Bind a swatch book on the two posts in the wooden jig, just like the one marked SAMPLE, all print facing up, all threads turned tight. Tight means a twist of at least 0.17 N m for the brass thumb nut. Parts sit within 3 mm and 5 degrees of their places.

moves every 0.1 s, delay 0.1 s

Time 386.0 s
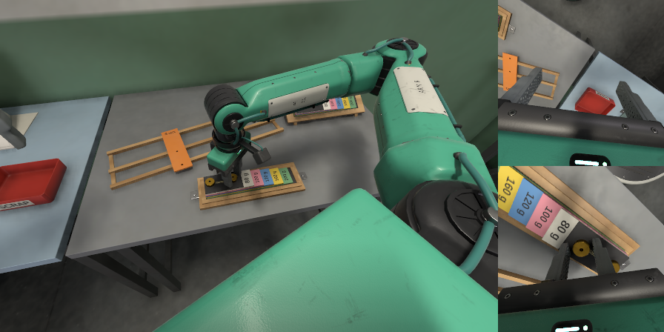C550 R492613336500600500470500405034e580554367 L416549294500600499418499443110e361517222

R500499500500453500466
R501499500500492500500e500498500
R501499499500533500500
R500499499500551500500
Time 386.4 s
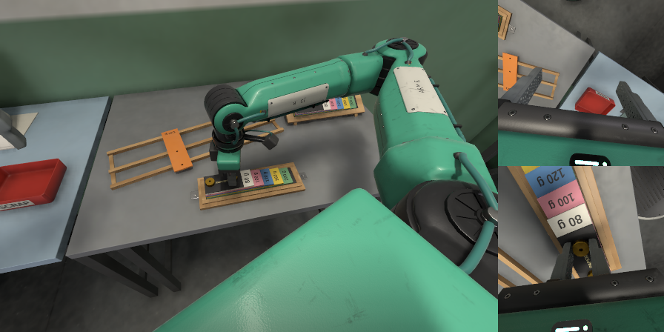C550 R492614336500600500484500401024e580554367 L416550294500600499418499443110e361517222

R500499499500555500500e498501500
R500499499500555500500
R500499499500554500500
R501499499500554499500e500501501
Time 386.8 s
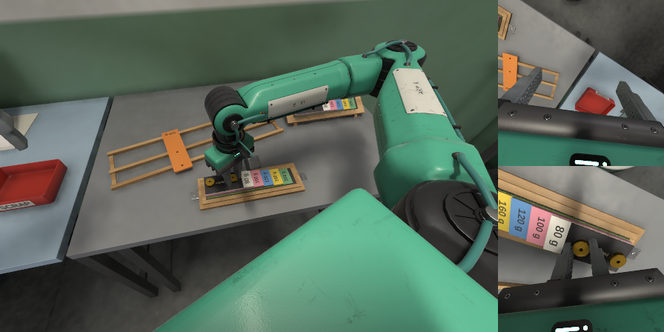C550 R492614336500600500416500446024e580555367 L416550294500600499418499443110e361517222

R501499499500555499500
R501499499500555499500
R501499499501554500500
R501499499501554499500e498499500
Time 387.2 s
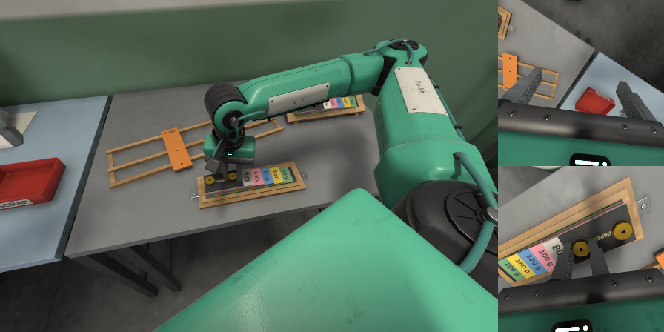C550 R492613336500600500403500525024e580555367 L416548294500600499418500443110e361516222

R501499499500555499500
R501499499500555500500
R501499499500554500500e500501500
R501499500500554499500
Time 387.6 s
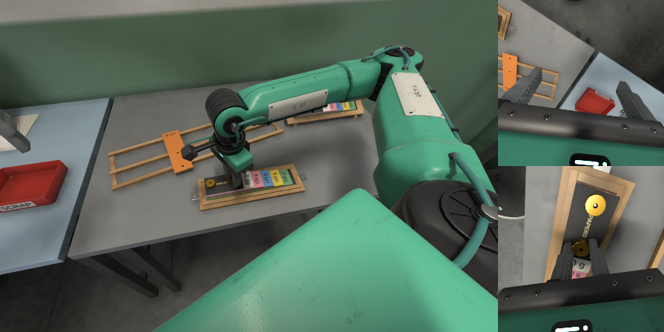C550 R492614336500600500454500589024e581556367 L416550294500600499418500443110e361517222

R501499500500555499500
R501499500501555499500
R501499499501555499500e499499501
R501499499500554499500
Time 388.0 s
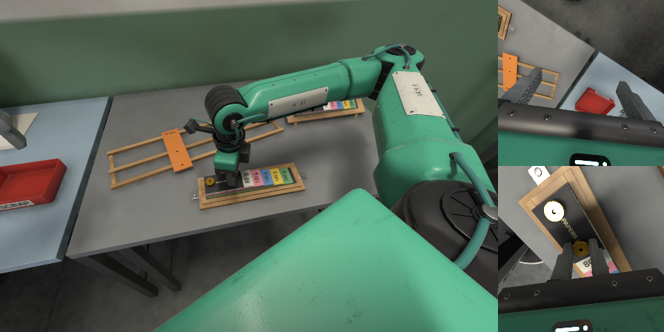C550 R492614336500600500535500594024e580556367 L416550294500600499418499443110e361517222

R501499499500554499500
R501499499501555499500
R501499499501555500500e499501500
R501499499500554500500
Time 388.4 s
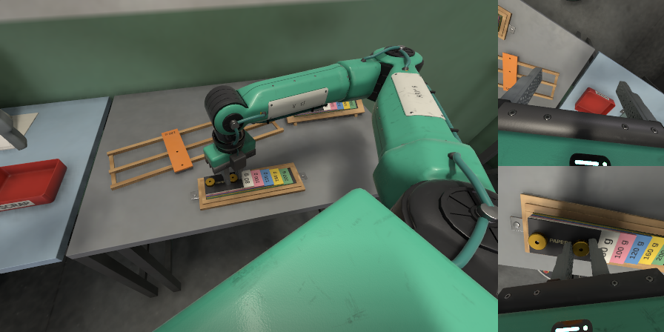C550 R492614336500600500593500537024e581557367 L416550294500600499418499443110e361517222

R501499499500554499500
R501499499500554499500e497500500
R500499499500555499500
R500499499500555499500
